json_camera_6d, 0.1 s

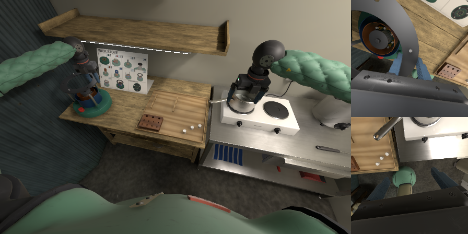R 305 -79 600, 0 60 80, 100 7 -5, 110. L -506 -227 823, 1 60 80, 100 2 -3, 37. Base. Camera 1556, 0 -60 -80
{"right": {"position": [0.305, -0.079, 0.600], "rotation": [0.089, -0.794, 0.601, 0.996, 0.071, -0.054], "gripper": 0.110}, "left": {"position": [-0.506, -0.227, 0.823], "rotation": [0.031, -0.797, 0.603, 0.999, 0.017, -0.029], "gripper": 0.037}, "base": [0.000, 0.000, 0.000]}

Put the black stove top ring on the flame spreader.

{"right": {"position": [0.305, -0.078, 0.600], "rotation": [0.089, -0.794, 0.601, 0.996, 0.071, -0.054], "gripper": 0.110}, "left": {"position": [-0.525, -0.211, 0.850], "rotation": [0.028, -0.798, 0.603, 1.000, 0.023, -0.015], "gripper": 0.000}, "base": [0.000, 0.000, 0.000]}
